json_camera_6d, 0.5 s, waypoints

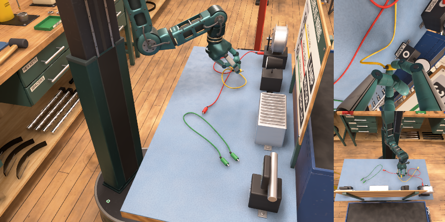R 279 -166 1259, 65 66 38, 72 -38 -57, 21, tips 0 29 104, 12 7 149, -12 7 149. Base. Camera 779, -6 -77 -64
{"arm": {"position": [0.279, -0.166, 1.259], "rotation": [0.233, -0.650, 0.724, 0.724, -0.381, -0.575], "gripper": 0.021, "thumb": [0.000, 0.029, 0.104], "index": [0.012, 0.007, 0.149], "middle": [-0.012, 0.007, 0.149]}, "base": [0.000, 0.000, 0.000]}

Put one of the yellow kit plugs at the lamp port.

{"arm": {"position": [0.284, -0.165, 1.256], "rotation": [0.272, -0.645, 0.714, 0.722, -0.354, -0.595], "gripper": 0.006, "thumb": [0.000, 0.029, 0.104], "index": [-0.002, -0.001, 0.141], "middle": [0.002, -0.001, 0.141]}, "base": [0.000, 0.000, 0.000]}
